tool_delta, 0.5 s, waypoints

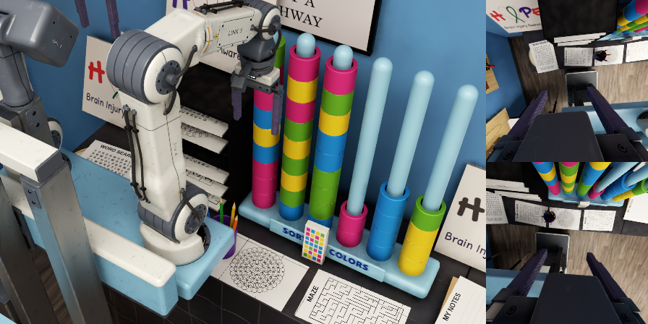R 29 826 963, 0 100 0, 86 0 -52, 80. L -327 752 1206, 0 100 0, 86 0 -52, 80. Camera 1427, 0 70 71, 100 0 0

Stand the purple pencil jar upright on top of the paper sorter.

R506491535500500500496
